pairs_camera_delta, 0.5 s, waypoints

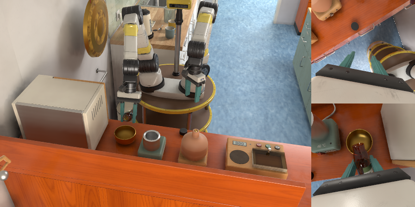R -135 80 1560, -6 96 26, -99 -10 12, 47. L 183 -36 1583, 0 80 60, -58 -49 65, 60. Camera 1070, 1 -80 -60

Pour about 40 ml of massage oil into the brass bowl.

R: position x=+1 y=+1 z=+0 rotation rx=+5.5 ry=+0.3 rz=-0.4 grip=-10 | L: position x=+0 y=+0 z=+0
